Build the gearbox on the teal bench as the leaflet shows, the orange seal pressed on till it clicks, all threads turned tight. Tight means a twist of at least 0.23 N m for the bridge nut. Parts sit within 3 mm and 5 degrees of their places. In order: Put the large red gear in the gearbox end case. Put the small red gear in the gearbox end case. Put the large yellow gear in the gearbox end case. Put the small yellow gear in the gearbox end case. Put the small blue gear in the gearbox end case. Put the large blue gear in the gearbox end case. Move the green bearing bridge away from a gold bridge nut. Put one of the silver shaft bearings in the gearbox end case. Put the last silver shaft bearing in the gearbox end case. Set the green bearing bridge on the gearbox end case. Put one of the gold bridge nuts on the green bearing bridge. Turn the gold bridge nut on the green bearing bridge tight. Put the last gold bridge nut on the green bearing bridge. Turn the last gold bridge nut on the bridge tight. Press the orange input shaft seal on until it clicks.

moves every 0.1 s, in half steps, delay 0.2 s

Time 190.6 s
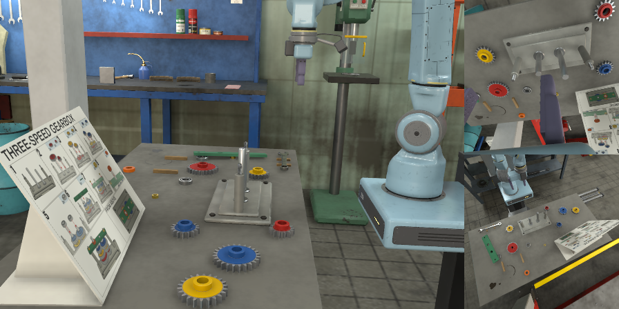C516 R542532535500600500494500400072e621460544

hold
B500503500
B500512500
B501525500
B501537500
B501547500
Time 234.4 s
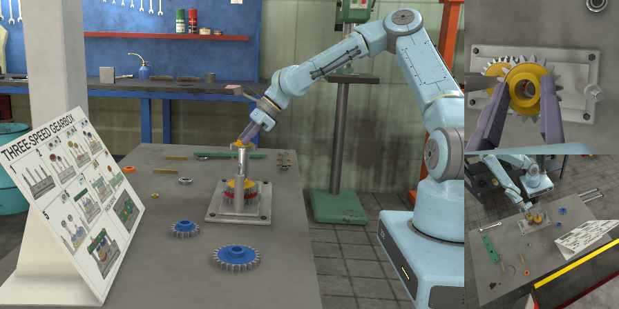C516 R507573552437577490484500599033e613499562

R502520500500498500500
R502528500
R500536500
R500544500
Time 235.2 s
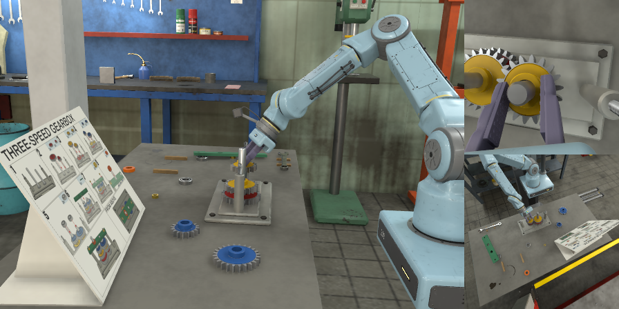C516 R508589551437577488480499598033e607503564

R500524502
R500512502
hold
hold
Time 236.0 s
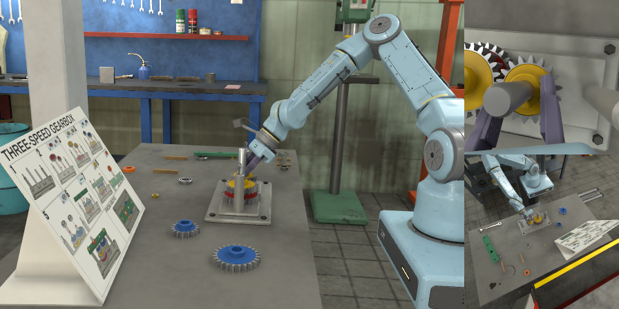C516 R508595552437577488480499598039e601503563

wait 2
R500498502
R501494504
R512482506
R522466505
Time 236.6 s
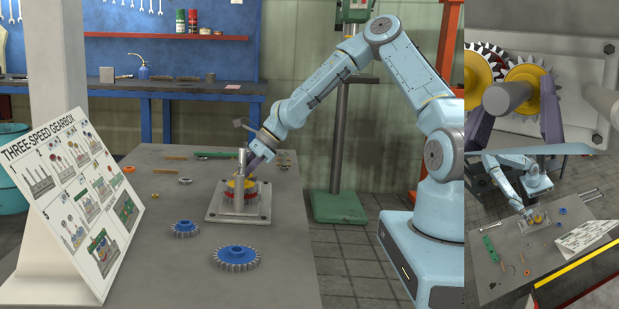C516 R508595552437577488480499598043e602504563

R530446505500504500500
R531432501500508500500
R517420484500516500500
R496416466500524500500
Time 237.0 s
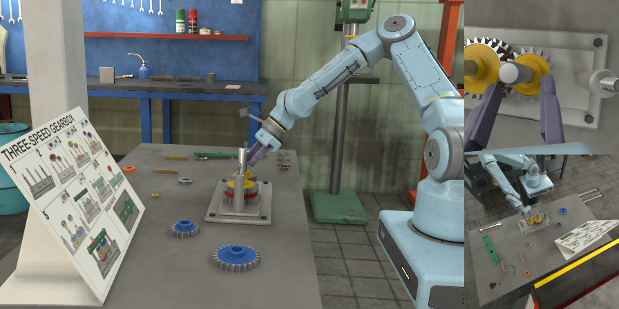C516 R513586553437577489482499598043e611503564

R471424447500528500500e458396389
R459434438500530500503e442410382
R451448437500530500500e435428379
R446456436500530500500e439448393
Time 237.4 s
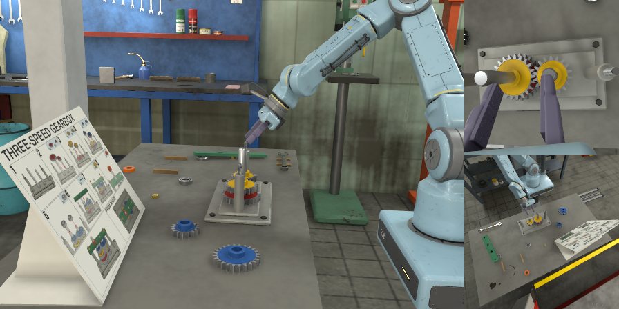C516 R510569545436576501500499600043e610484547

R444462437500532500500e447470420
R446470436498532500500e449484438
R444480433498534500500e444496451
R443492429500534500500e434506462
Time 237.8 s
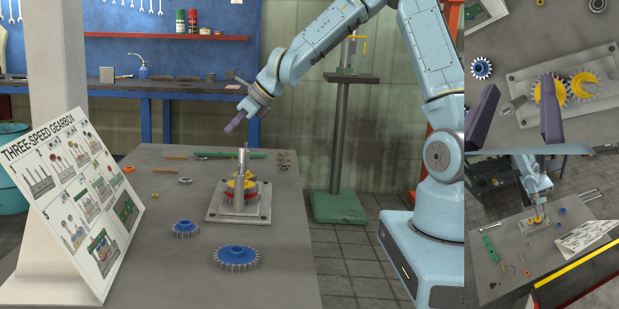C516 R499559531437576516523499597046e597472525

R446510426500534500500e424514464
R457536428500534500500e416524464
R468562431500536500500e408534466
R480580441500534500500e408542468
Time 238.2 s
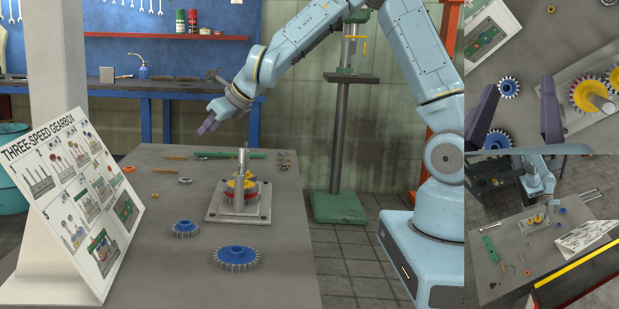C516 R488559518442576528544500590046e583473516

R488590447500532500500e408548468
R489592451500530500500e412554465
R487592454498528500500e416560464
R487590454498522500500e422562465
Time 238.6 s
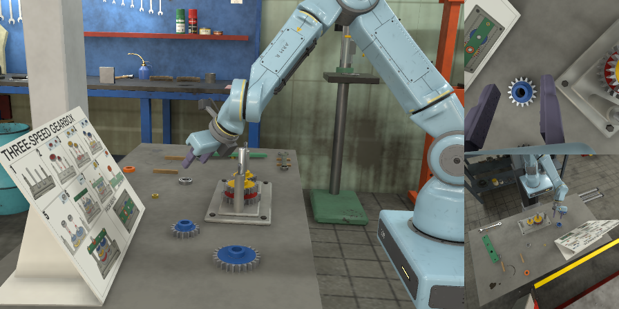C516 R482577503453577544567499574046e563482508

R486580458500514500500e433558468
R486564466
R491544477
R495520489
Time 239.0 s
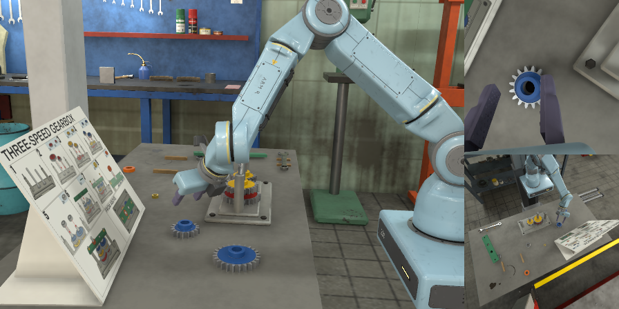C516 R479596494459577550577500564046e546495501

hold
R500500500
hold
hold
R499518504
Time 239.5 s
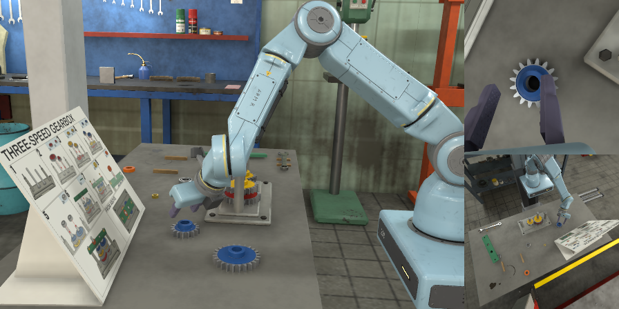C516 R478600492459577549577500564046e542500499

R500536508
R497540507
R498532502
R498516498e491516504
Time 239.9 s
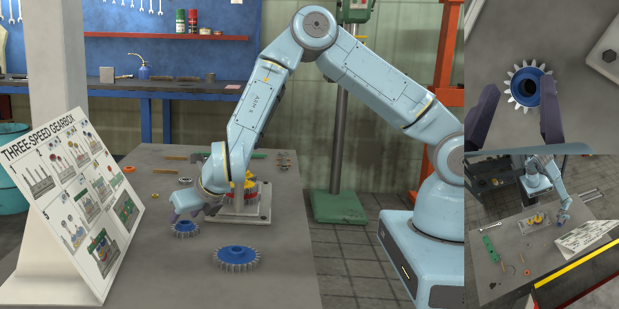C516 R478605493459577549577500564046e540502499

hold
hold
R500500500500502500478
hold
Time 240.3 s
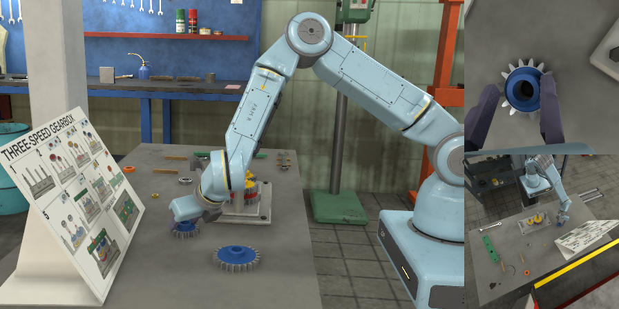C516 R477608493459577549577500564046e538505499

R500500500500500500500
hold
hold
hold
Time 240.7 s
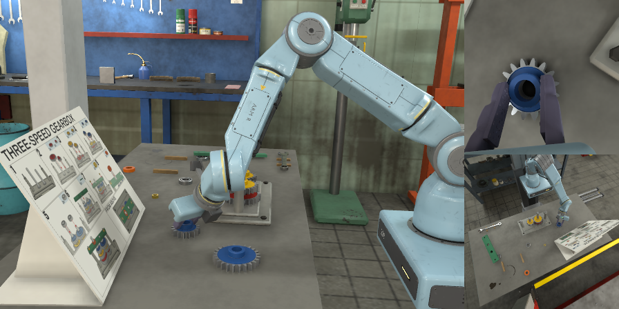C516 R477608492459577550577500564033e538505499

hold
hold
R500474500
R500446500
R502420500
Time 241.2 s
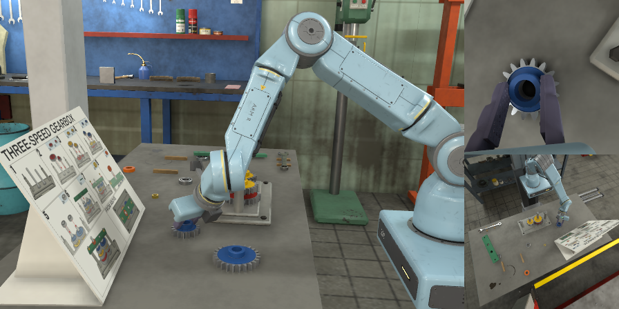C516 R477608492459577550577500564033e538505499

R502408502e546444506
R503398505e553444508
R507398511e557444505
R512400516e561444505
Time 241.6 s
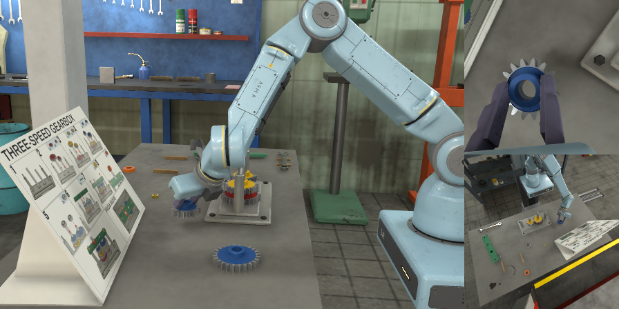C516 R478593493459577549577500564033e546495499

R513402520e563448506
R516406525e561454507
R516414525
R515432521
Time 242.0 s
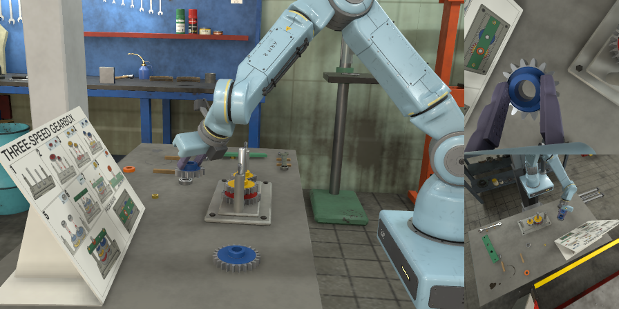C516 R480571496459577549577500564033e559483501

R510454516
R504476509
hold
R500498498
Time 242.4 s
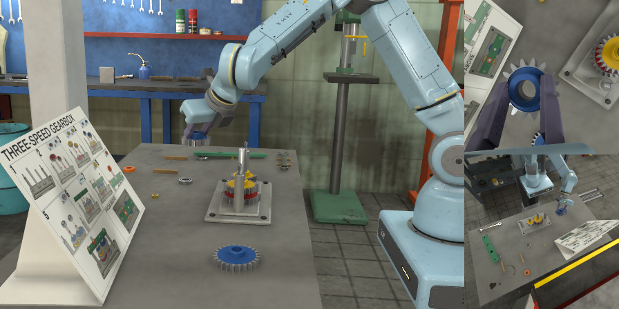C516 R483556500459577550577500564033e569476501

hold
R502498502501498504500
R512500516506490509500
R523500530511480514500
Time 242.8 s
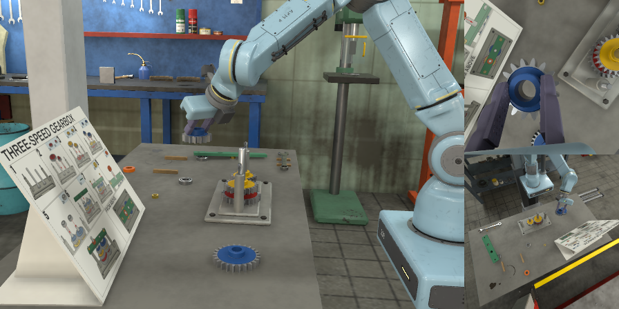C516 R483555501460577550577500563033e570476501

R531502536515474519500
R531502536515472519500e546480512
R531502536514472517500e542486523
R531502538514470517500e540492538
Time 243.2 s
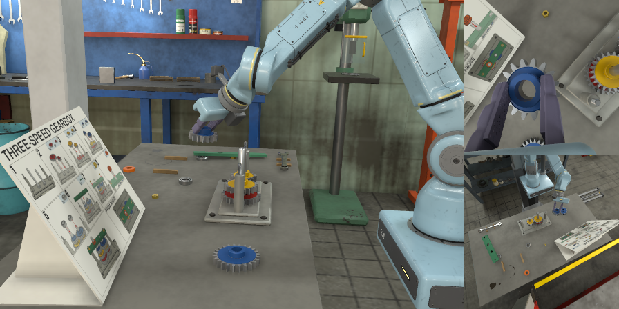C516 R487556506446568549568502573033e577472502

R532504540511466514500e543494545
R532504542506464507500e548496547
R530506542502464500500e551498544
R528506543501464494500e551500546
